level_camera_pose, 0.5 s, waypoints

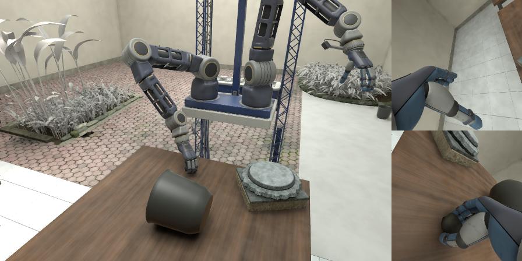R -17 626 914, 0 100 0, 50 0 -86, 36, tips 13 13 104, 18 64 105, 3 59 105, -10 58 102. L 558 238 871, 0 100 0, -28 0 96, 81, tips 13 10 103, 18 -89 104, 3 -89 105, -11 -90 102. Camera 639, 0 44 90, 100 -1 0
R496657478500600500550500414036t500500500i500500500m500500500r500500500 L639559468500600500472500596081t500500500i500500500m500500500r500500500

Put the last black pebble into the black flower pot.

R496656478500600499551500414017t501517497i500491498m500497499r500495499
